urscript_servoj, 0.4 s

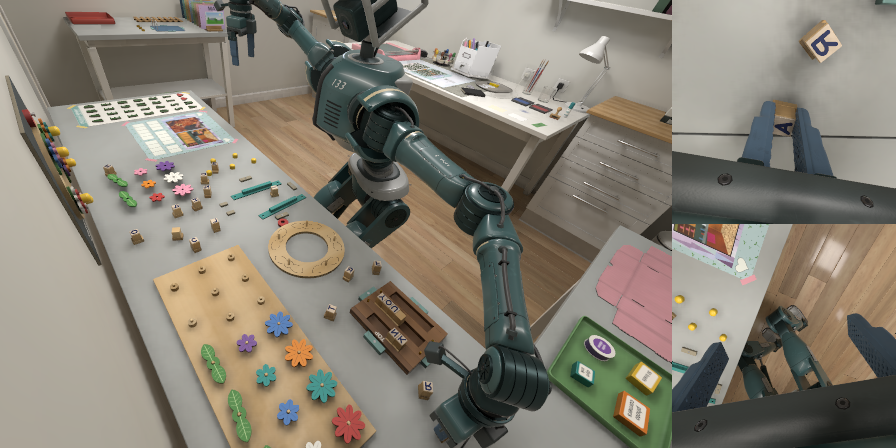R joints 134 72 -99 115 -63 114 -102, 331 -331 282, 0 -1 -100, -51 -86 1, 110. L joints 99 107 -105 49 93 -84 -137, 126 792 29, 1 -1 -100, -98 -18 -1, 18. Torso joints 309. Base. Camera 423 861 598, -31 -68 -66, -94 30 13
servoj([2.3398, 1.2555, -1.7301, 2.0008, -1.0951, 1.9887, -1.7818]) # right
rq_move(0) # right
servoj([1.7246, 1.8634, -1.8242, 0.8564, 1.6186, -1.4613, -2.3957]) # left
rq_move(214) # left
set_torso([0.309])
set_base([0.000, 0.000, 0.0000])

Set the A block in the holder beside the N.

servoj([2.3397, 1.2572, -1.7302, 2.0011, -1.0957, 1.9888, -1.7830]) # right
servoj([1.6977, 1.8717, -1.7257, 0.8725, 1.5752, -1.5197, -2.3876]) # left
rq_move(232) # left
set_base([0.000, 0.000, -0.0001])
